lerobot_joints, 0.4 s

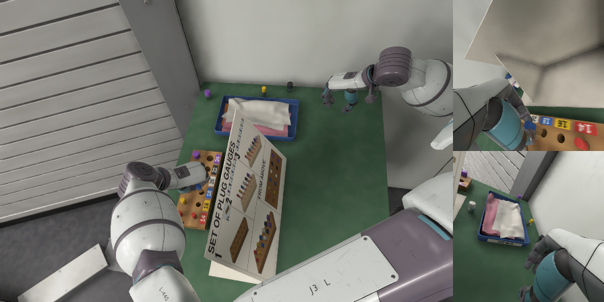R joints 8 23 -27 138 1 -92 30, 442 -101 88, 0 -1 -100, 100 9 0, 36, tips 21 29 154, 30 86 154, 6 86 154. L joints 69 72 -80 88 127 -62 -109, 576 433 83, 19 -11 -98, 22 97 -7, 3, tips 21 -42 153, 24 -73 155, 9 -56 78. Torso joints 554. Base. Camera 122 564 945, 47 -27 -84, -68 -72 -14
{"right_j1.pos": 8.1, "right_j2.pos": 22.5, "right_j3.pos": -26.6, "right_j4.pos": 137.7, "right_j5.pos": 1.2, "right_j6.pos": -92.3, "right_j7.pos": 30.1, "right_grip.pos": 31, "right_thumb_x.pos": 21.5, "right_thumb_y.pos": 29.4, "right_thumb_z.pos": 153.6, "right_index_x.pos": 29.7, "right_index_y.pos": 86.3, "right_index_z.pos": 154.5, "right_middle_x.pos": 5.6, "right_middle_y.pos": 86.2, "right_middle_z.pos": 154.5, "left_j1.pos": 68.6, "left_j2.pos": 71.7, "left_j3.pos": -80.1, "left_j4.pos": 88.1, "left_j5.pos": 126.8, "left_j6.pos": -62.4, "left_j7.pos": -108.7, "left_grip.pos": 2, "left_thumb_x.pos": 21.3, "left_thumb_y.pos": -41.7, "left_thumb_z.pos": 152.6, "left_index_x.pos": 24.0, "left_index_y.pos": -73.1, "left_index_z.pos": 154.6, "left_middle_x.pos": 8.9, "left_middle_y.pos": -56.3, "left_middle_z.pos": 78.4, "t1.pos": 553.9, "forward.pos": 0.0, "left.pos": 0.0, "turn_left.pos": 0.0}

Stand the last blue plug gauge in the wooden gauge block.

{"right_j1.pos": 8.1, "right_j2.pos": 22.5, "right_j3.pos": -26.7, "right_j4.pos": 137.7, "right_j5.pos": 1.1, "right_j6.pos": -92.3, "right_j7.pos": 30.1, "right_grip.pos": 31, "right_thumb_x.pos": 21.7, "right_thumb_y.pos": 29.3, "right_thumb_z.pos": 153.1, "right_index_x.pos": 29.6, "right_index_y.pos": 86.4, "right_index_z.pos": 154.5, "right_middle_x.pos": 5.9, "right_middle_y.pos": 85.9, "right_middle_z.pos": 154.5, "left_j1.pos": 67.9, "left_j2.pos": 71.3, "left_j3.pos": -80.1, "left_j4.pos": 87.6, "left_j5.pos": 126.6, "left_j6.pos": -62.1, "left_j7.pos": -109.1, "left_grip.pos": 0, "left_thumb_x.pos": 24.4, "left_thumb_y.pos": -64.0, "left_thumb_z.pos": 144.7, "left_index_x.pos": 27.8, "left_index_y.pos": -51.2, "left_index_z.pos": 146.0, "left_middle_x.pos": 8.9, "left_middle_y.pos": -56.3, "left_middle_z.pos": 78.2, "t1.pos": 554.0, "forward.pos": 0.0, "left.pos": 0.1, "turn_left.pos": 0.0}
